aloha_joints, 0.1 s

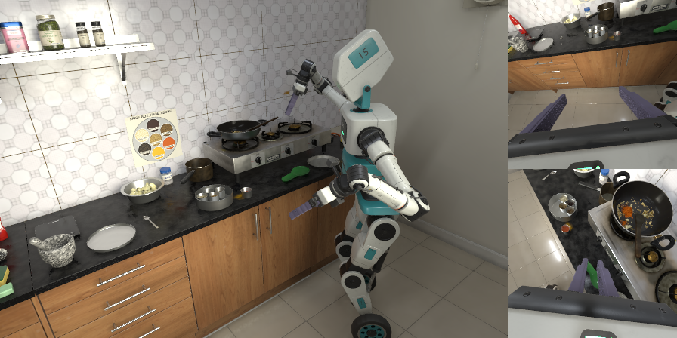R joints 124 51 -75 113 -75 106 60, 416 -211 400, 42 4 -91, 9 -100 0, 23. L joints -35 57 75 102 105 -96 129, 335 526 231, 60 -42 -68, -63 -77 -8, 128. Torso joints 371. Base. Camera 351 1584 849, 14 -91 -40, -99 -12 -6
[-0.609, 0.987, 1.307, 1.776, 1.838, -1.684, 2.250, 1.00, 2.167, 0.887, -1.312, 1.964, -1.305, 1.846, 1.049, 0.18, 0.371, 0.000, 0.000, 0.000]

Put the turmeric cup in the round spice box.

[-0.609, 0.985, 1.309, 1.778, 1.837, -1.683, 2.250, 1.00, 2.168, 0.886, -1.312, 1.964, -1.304, 1.847, 1.050, 0.18, 0.371, 0.000, 0.000, -0.127]
